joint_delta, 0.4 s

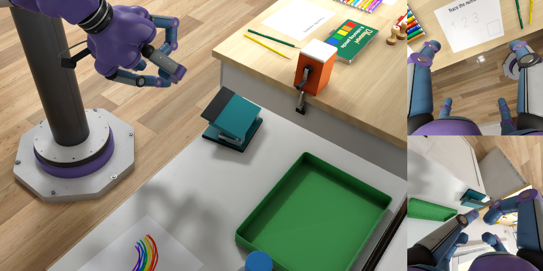R joints 12 55 92 100 -89 -38, 631 -495 166, 45 32 -83, 29 83 47, 14, tips 0 0 179, 34 0 132, 0 34 132, -34 0 132. L joints 49 0 55 47 -131 138, 736 258 92, 0 0 -100, 0 -100 0, 195, tips 0 110 179, 110 0 179, 0 -110 179, -110 0 179. Camera 882 -1129 720, -18 67 -72, 96 27 1

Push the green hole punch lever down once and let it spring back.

R657312410353264597499t500500500i500500500m500500500r500500500 L500500501501500500500
